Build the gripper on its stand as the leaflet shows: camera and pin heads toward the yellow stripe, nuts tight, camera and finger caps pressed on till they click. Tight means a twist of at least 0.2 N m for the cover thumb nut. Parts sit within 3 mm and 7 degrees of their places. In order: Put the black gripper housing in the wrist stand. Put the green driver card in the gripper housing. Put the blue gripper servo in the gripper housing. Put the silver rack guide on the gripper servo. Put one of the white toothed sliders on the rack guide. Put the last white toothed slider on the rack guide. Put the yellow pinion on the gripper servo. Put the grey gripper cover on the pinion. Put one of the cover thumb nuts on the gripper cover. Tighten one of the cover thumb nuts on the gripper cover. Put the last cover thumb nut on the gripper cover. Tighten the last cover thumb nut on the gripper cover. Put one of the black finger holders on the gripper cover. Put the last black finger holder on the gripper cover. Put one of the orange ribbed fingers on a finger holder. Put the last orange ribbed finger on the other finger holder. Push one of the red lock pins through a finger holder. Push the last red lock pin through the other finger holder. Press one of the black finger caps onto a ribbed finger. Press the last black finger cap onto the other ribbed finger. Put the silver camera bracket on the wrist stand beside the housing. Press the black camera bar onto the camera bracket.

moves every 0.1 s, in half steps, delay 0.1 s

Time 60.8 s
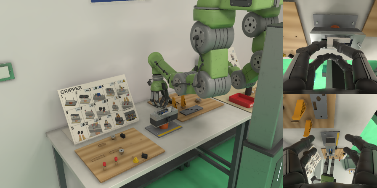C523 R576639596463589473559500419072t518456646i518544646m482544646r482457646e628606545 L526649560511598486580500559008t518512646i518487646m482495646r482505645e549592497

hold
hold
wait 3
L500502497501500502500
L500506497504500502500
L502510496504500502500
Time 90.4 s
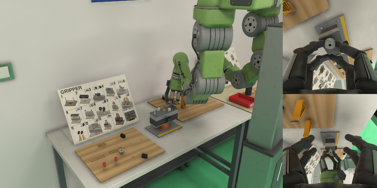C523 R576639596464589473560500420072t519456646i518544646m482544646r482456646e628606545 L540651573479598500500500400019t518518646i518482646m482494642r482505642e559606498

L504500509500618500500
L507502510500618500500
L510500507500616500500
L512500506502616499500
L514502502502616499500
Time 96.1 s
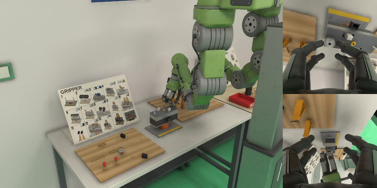C523 R576639596464589473560500420072t519456646i518544646m482544646r482456646e628606545 L541650575482598511449500414027t519521646i518478647m482479646r482521646e559609494

L496502485500382500500
L499500486500386500500
L502500486500402500500
L503500488500426500500
L501500492500458500500
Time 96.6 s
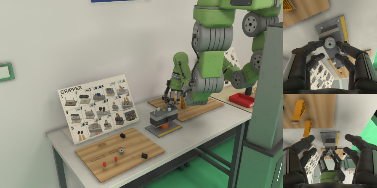C523 R576640596464589473560500420072t519456646i518544646m482544646r482456646e628606545 L540650571480598493536500407027t519521646i518478647m482479646r482521646e559607501

hold
L500498497
hold
Lt500498500i500503499m500502500r500498500
Lt500496500i500506499m500504500r500496500
L500500497t500496500i500505500
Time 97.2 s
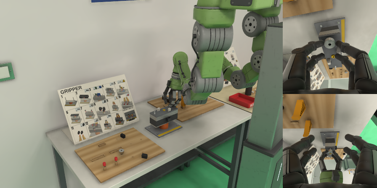C523 R576639596464589473560500420072t519456646i518544646m482544646r482456646e628606545 L540651571481598491542500409024t519519646i518480646m482480646r482520646e559607502

Lt500498500i500499500m500504500r500496500
L500500497t499501500i500499500m500504500r500496500
Lm500504501r500496501
L499500498500504500500t500496499i500506499m500503499r500497499
L498500501500526500500t500490497i500514496m500510496r500490496
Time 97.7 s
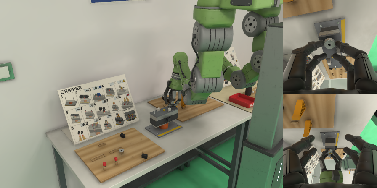C523 R576639596464589473560500420072t519456646i518544646m482544646r482456646e628606545 L541651571481598491541500409023t518519647i518480647m482486647r482514647e559607502

L498500504500552500500t500485495i500521492m500516492r500484492
L499498506502584499500t500485494i500520492m500515493r500485493e503504475
L500498510502606499500t500484494i500521492
L503500510500618500500t500485494
L506498511500618500500
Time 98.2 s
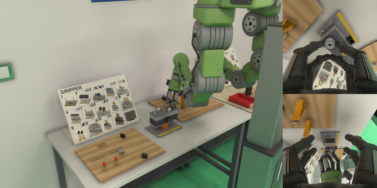C523 R576639596464589473559500420072t519456646i518544646m482544646r482456646e628605545 L540651574480598506468500405019t518517646i518482646m482494642r482506642e559608495

L509498508500618500500r500491496
L510500507502618499500
L514500505502620499500
L514498502500620500500
L516500498500618500500
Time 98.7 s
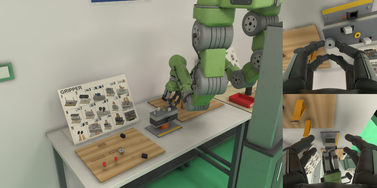C523 R576639596464589473560500420072t519456646i518544646m482544646r482456646e628605545 L543651577496598520402500482019t518517646i518482647m482494642r482506643e558609490

L515500496500620500500
L515498493500620500500
L514498489500618500500
L512498486502620499500
L509498486502620499500
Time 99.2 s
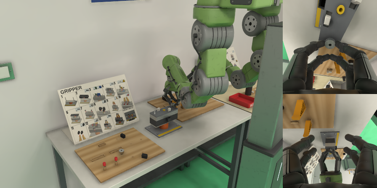C523 R576640596464589473559500420072t519456646i518544646m482544646r482456646e628605545 L547651576516598513436500577019t518518647i518482647m482494642r482506643e555605493

L505500484500620500500
L504500482500618500500
L501500482500620500500
L497498482500620500500
L495498484500620500500
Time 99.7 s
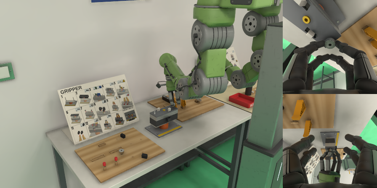C523 R576640596464589473559500420072t519456646i518544646m482544646r482456646e628605545 L548651571519598493536500593019t519518647i518482647m482494642r482506643e553597501

L492500486500620500500
L490498487500620500500
L487498490500620500500
L487500492500620500500
L486500495501616502500
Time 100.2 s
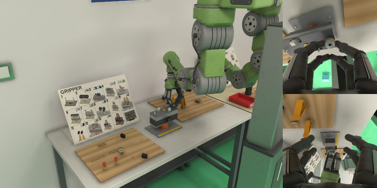C523 R576640596464589473560500420072t519456646i518544646m482544646r482456646e628605545 L545651569503598479599500514019t519517647i518482647m482494642r482506643e555588505

L488498497500598500500
L492498499500576500500
L496500498500542500500
hold
L500498497500502500500
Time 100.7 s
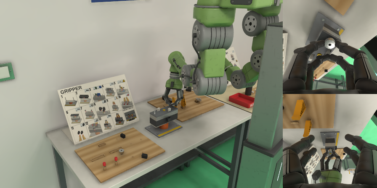C523 R576639596464589473560500420072t519456646i518544646m482544646r482456646e628605545 L543651569491598481591500459019t519517646i518482647m482494642r482506643e557586504

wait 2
Lt500489496i501516494m500507497r500493497
L499496496t500496499i500506498m500502499r500498499
Lt500501500i500499500m500499500r500501500
L500498497500496500500t500501500i500499500m500499500r500501500
L503498498500474500500t500502500i500499500m500498500r500502500
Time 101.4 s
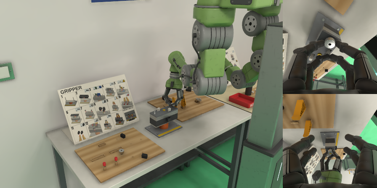C523 R576639596464589473560500420072t519456646i518544646m482544646r482456646e628605545 L543651569492598481592500460023t519519647i518480647m482493643r482507643e557586504

Re498502501 L506496495500446500500t500502500i500498500m500498500r500502500e493492508
L509496496502414499500t500503500i500497500m500497500r500503500e489500506
L513496498502394499500e488510501
L513498500500382500500t500500499i500500499m500493501r500507501
L512496503500380500500m500492503r500508503
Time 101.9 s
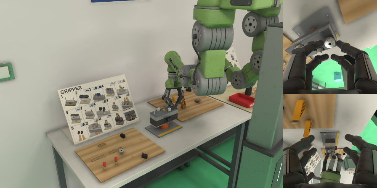C523 R576640596464589473559500420072t519456646i518544646m482544646r482456646e628606545 L546650569507598481594500534029t519522647i518477647m482489643r482511643e555588505

L511498504500378500500m500491503r500508503
L510498507500380500500r500506502
L507498510500380500500m500496501r500504501
L506500511500380500500
L501500512500378500500
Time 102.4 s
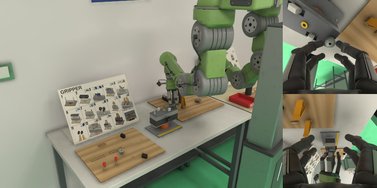C523 R576639596464589473560500420072t519456646i518544646m482544646r482456646e628606545 L548650572520598497515500599027t519521646i518478646m482480646r482520646e553598500

L498500511500380500500
L496498511500380500500r500501500
L494498509500380500500m500499500
L490500507500378500500
L489500506500378500500
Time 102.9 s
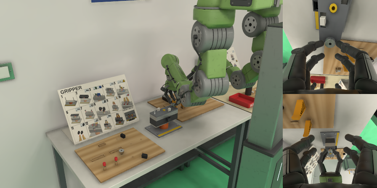C523 R576639596464589473560500420072t519456646i518544646m482544646r482456646e628606545 L547650576512598516421500561027t519521646i518478646m482479646r482521646e555606492

L487500502500378500500
L487498500501380502500
L486498498501380502500
L486498495500380500500
L488500491500378500500
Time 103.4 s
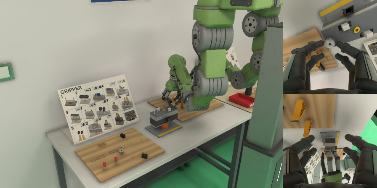C523 R576639596464589473560500420072t519456646i518544646m482544646r482456646e628606545 L542650576491598519409500459027t519521646i518478646m482478646r482522646e558609491

L492500489500378500500
L492500486500380500500
L493500485500380500500
L495502484500380500500
L499500486500382500500
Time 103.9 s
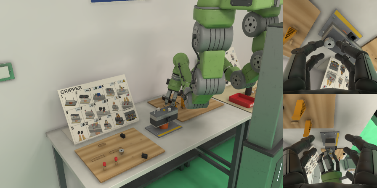C523 R576639596464589473560500420072t519456646i518544646m482544646r482456646e628606545 L540650573480598501493500400027t519521646i518478646m482478646r482522646e559608497

L502500486500402500500
L504500489500426500500
L504500492500458500500
hold
L499498496
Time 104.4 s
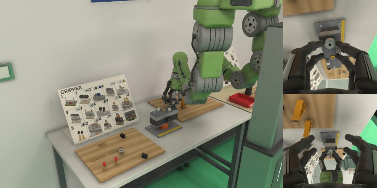C523 R576640596464589473560500420072t519456646i518544646m482544646r482456646e628606545 L541651571482598490547500412027t519521646i518478646m482478646r482522646e558607502

hold
hold
hold
L500500497t500496500i500504500m500504500r500496500
L500502497
Li500504500m500504500r500496500
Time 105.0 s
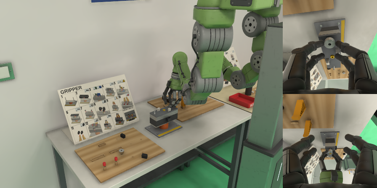C523 R576640596464589473560500420072t519456646i518544646m482544646r482456646e628606545 L541651571482598490547500411023t519518646i518480646m482481646r482519646e558607502

Lt500501500i500499500m500504500r500496500
Lm500504500r500496500
L499500498500504500500i500501500m500502500r500498500
L498500501500526500500t500495499i500509498m500506498r500494498
L498498504500554500500t500489497i500517495m500512495r500488495
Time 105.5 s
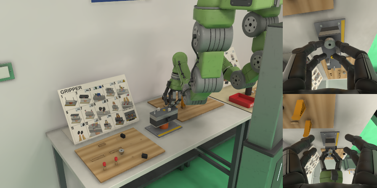C523 R576640596464589473560500420072t519456646i518544646m482544646r482456646e628606545 L540651571481598492540500409023t519519646i518480646m482486646r482514646e558607501

L500498507500584500500t500486495i500520492m500517492r500483492
L500498510500606500500i500520492e504506469
L503498510500618500500t500485495i500521492e501506464
L506498511502622499500e499506466
L509498508502622499500
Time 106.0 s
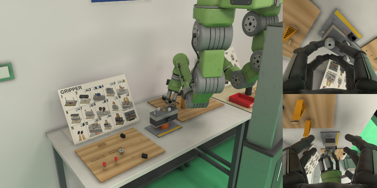C523 R576640596464589473560500420072t519456646i518544646m482544646r482456646e628606545 L540651575482598509453499412019t519517647i518482646m482494642r482506642e559609494

L510498507502620499500
L514500505500620500500
L514500502500622500500
L516500498502622499500
L516500495502620499500
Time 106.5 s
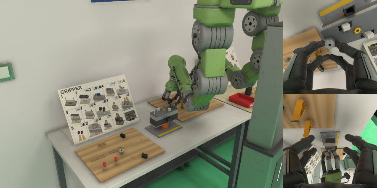C523 R576640596464589473560500420072t519456646i518544646m482544646r482456646e628606545 L544651577500598521400500500019t519517647i518482647m482494642r482506642e557609490

L514500492500620500500
L513500490499620498500
L512500489499620498500
L509498486500620500500
L507498482500620500500
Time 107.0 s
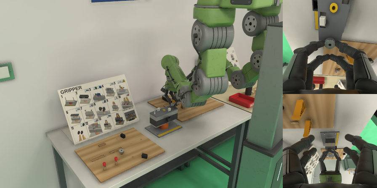C523 R576640596464589473560500420072t519456646i518544646m482544646r482456646e628606545 L548651575518598510451500587019t519517647i518482647m482494642r482506642e554604495

L504500482500620500500
L501500482500620500500
L497498482500620500500
L495498484500622500500
L491500484500622500500
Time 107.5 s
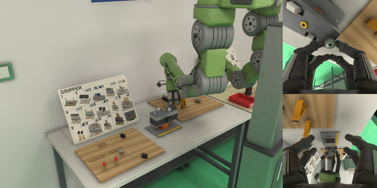C523 R576640596464589473560500420072t519456646i518544646m482544646r482456646e628606545 L548651571517598489553500585019t519517647i518482647m482494642r482506642e553596502

L490500487500622500500
L487498490500622500500
L487498492500620500500
L486500495500616500500
L488500497500598500500
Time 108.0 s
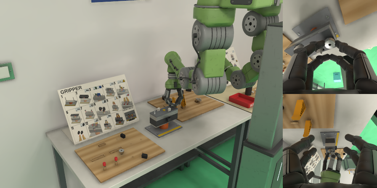C523 R576640596464589473560500420072t519456646i518544646m482544646r482456646e628606545 L544651569499598480600500495019t519517647i518482647m482494642r482506642e556588505

L492498499500576500500
L496498498500542500500
L499500498500516500500
hold
hold
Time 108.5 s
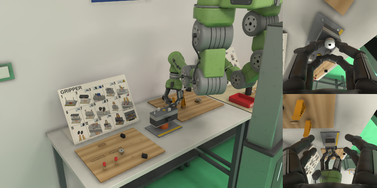C523 R576639596464589473560500420072t519456646i518544646m482544646r482456646e628606545 L543651569492598481592500460020t519517647i518482647m482494642r482506642e557587504

L500498497t499489495i500516494m500507497r500493497
L500496497t500496498i500506498m500502499r500498499
Lt500501500i500499500m500499500r500501500
L500496497500496500500t500501500i500499500m500499500r500501500
L502496496500474500500t500502500i500499500m500498500r500502500
Re498502501 L506496495500448500500t500502500i500498500m500498500r500502500e493492508
L510498497500416500500t500504500i500497500m500496500r500504500
L513498498500392500500t500502500m500497500r500503500
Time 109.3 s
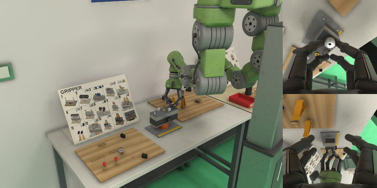C523 R576639596464589473559500420072t519456646i518544646m482544646r482456646e628606545 L544651569497598479599500484026t519520647i518479647m482491643r482509643e556586505

L513498500500382500500m500495501r500505501
L512496503500382500500i500501500m500493503r500507503
L511496504500380500500m500492503r500508503
L509498506500380500500m500493503r500507503
L507500510500380500500
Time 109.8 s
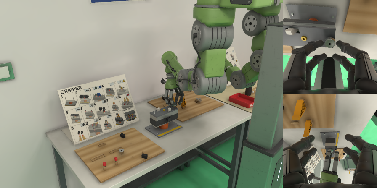C523 R576639596464589473560500420072t519456646i518544646m482544646r482456646e628606545 L547650570516598487563500578028t519522647i518478647m482483645r482517645e553594502

L506500511500380500500m500497501r500503501
L501500512500380500500
L498500511500380500500t500499500
L496498511500380500500
L494498509500380500500
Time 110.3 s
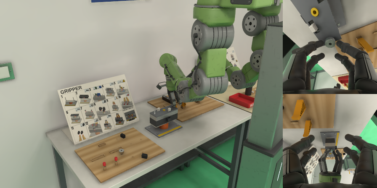C523 R576639596464589473560500420072t519456646i518544646m482544646r482456646e628606545 L548650574519598508463500593028t519522647i518478647m482479647r482521647e554604495

L490500507500378500500
L489500506500380500500
L487498502500380500500
L487498500500380500500
L486500498501380502500
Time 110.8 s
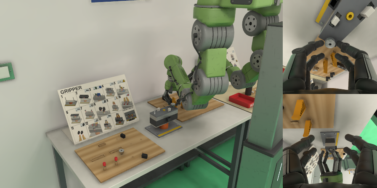C523 R576639596464589473560500420072t519456646i518544646m482544646r482456646e628606545 L545650577503598520401500512027t519521647i518478647m482479647r482521647e557609490

L486500495501380502500
L488498491500380500500
L492498489500380500500
L492500489500380500500
L493502485500380500500
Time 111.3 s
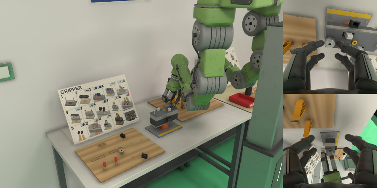C523 R576639596464589473560500420072t519456646i518544646m482544646r482456646e628606545 L541650575483598512441500419027t519521647i518478647m482479647r482521647e559609494

L495500484500380500500
L499500483500384500500
L503500488500402500500
L504500489500426500500
L502500493500458500500
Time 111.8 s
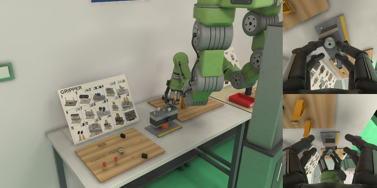C523 R576640596464589473560500420072t519456646i518544646m482544646r482456646e628606545 L540651571480598493534500406027t519521647i518478647m482479647r482521647e559607501

hold
hold
hold
Lt500494500i500506500m500505500r500495500
hold
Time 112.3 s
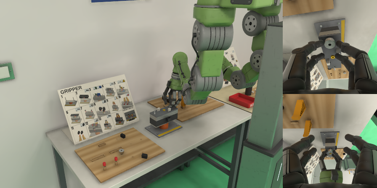C523 R576639596464589473560500420072t519456646i518544646m482544646r482456646e628606545 L541651571481598491545500411025t519520647i518479647m482479647r482520647e558607502

L500500497t500494500i500506500m500505500r500495500
Lt500498499i500503499
Lt500493497i500511496m500507497r500493497
L499500498500504500500t500487495i500519492m500514494r500486494
L497500500500526500500t500484493i500523490m500517492r500482492
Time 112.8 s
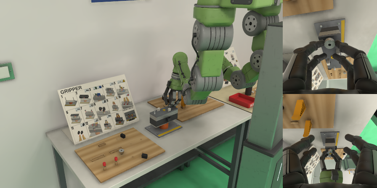C523 R576639596464589473560500420072t519456646i518544646m482544646r482456646e628606545 L541651571481598491544500410020t519518647i518481647m482490644r482510644e558607502

L497500502500552500500r500488494
L498500507500584500500m500508496r500492496
L500500510500606500500m500508497
L503500510502618499500t499486495i500520492m500506498r500495498
L506498511502620499500t499485494i500522491m500508497r500493497
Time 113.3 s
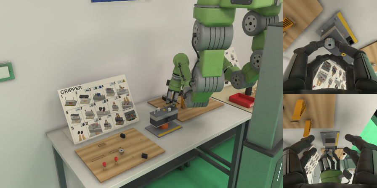C523 R576639596464589473560500420072t519456646i518544646m482544646r482456646e628606545 L540651574480598506471500404019t519517647i518482647m482494643r482506642e559609496

L507498510500620500500
L510500507500618500500t500485494m500508496
L514500505502620499500
L514500502502620499500
L514498499500620500500
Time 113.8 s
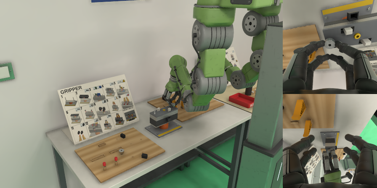C523 R576639596464589473560500420072t519456646i518544646m482544646r482456646e628606545 L543651577496598520402500480019t518517647i518482647m482494643r482506643e558610490

L515500496500620500500
L515500493500620500500
L514500489502620499500
L513498488502620499500
L509498486500620500500
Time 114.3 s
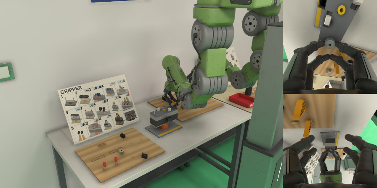C523 R576640596464589473560500420072t519456646i518544646m482544646r482456646e628606545 L547651576516598514435500576019t519517647i518482647m482494643r482506643e555606493

L508500484500620500500
L504500482500620500500
L501498482500620500500
L498498481500620500500
L495500484500620500500
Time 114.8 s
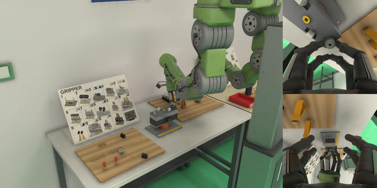C523 R576640596464589473560500420072t519456646i518544646m482544646r482456646e628606545 L548651572519598493535500594019t519517647i518482647m482494643r482506643e553598501

L492500486500620500500
L489498486500620500500
L489498488500620500500
L487500492500620500500
L486500495500618500500
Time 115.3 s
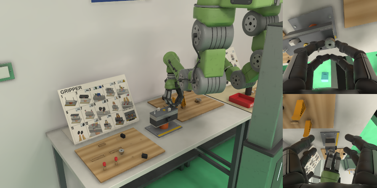C523 R576640596464589473560500420072t519456646i518544646m482544646r482456646e628606545 L545651569503598479599500515019t519517647i518482647m482494643r482506643e555590505

L488498497500598500500
L492498499500574500500
L496500498500542500500
L498500497t500487495i500518493m500505498r500495498
Lt500488496i500516494m500503499r500497499
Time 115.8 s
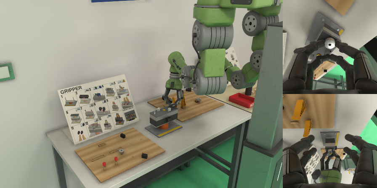C523 R576639596464589473560500420072t519456646i518544646m482544646r482456646e628606545 L543651569492598481592500460019t519517647i518482647m482494643r482506643e557587504

Lt500487495i500518493m500505498r500495498
Lt500489496i500515495m500505498
L500498497t500496499i500505499m500502499r500498499
L500496497t500501500i500499500m500499500r500501500
Lt500501500
L500498497500496500500t500502500i500499500m500498500r500502500
L502498496500474500500t500502500i500498500m500498500r500502500
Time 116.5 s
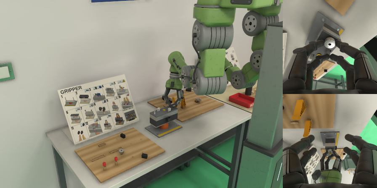C523 R576639596464589473560500420072t519456646i518544646m482544646r482456646e628606545 L543651569492598480592500461024t519519647i518479647m482492643r482508643e557587504

L506496495500448500500t500504499i500497499m500496500r500504500
Re498502501 L510496497501416502500t500502499m500497500r500503500e489498506
L513498498501394502500i500500499m500492502r500507502
L513496500502382499500i500501500m500492502r500508502
L512496503502380499500t499499500m500492502r500508502
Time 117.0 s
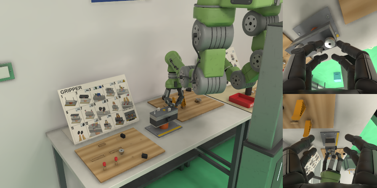C523 R576640596464589473559500420072t519456646i518544646m482544646r482456646e628606545 L546651569507598481594500535029t519522646i518478646m482485644r482515645e555589505

L509496506500380500500m500494502r500506502
L509498508500380500500
L507500510500380500500r500502501
L506500511500380500500
L502500509500380500500r500501500
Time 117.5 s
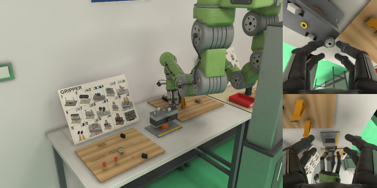C523 R576639596464589473560500420072t519456646i518544646m482544646r482456646e628606545 L548650572520598497515500599027t518521646i518478647m482479646r482521646e553599500

L500500510500380500500
L496500511500380500500
L493498510500380500500
L490498507500380500500
L489500506500378500500
